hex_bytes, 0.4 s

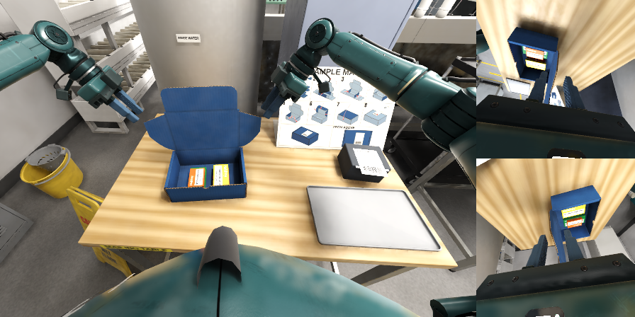R 84 304 477, -51 86 -4, 6 0 -100, 32. L -292 305 458, 50 87 3, -7 0 100, 31. Base. Head -4 47. Camera 1335, 0 73 68, 100 0 0

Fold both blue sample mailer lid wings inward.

7F47E87FF800800800B52800800800800800800B75800800800800800
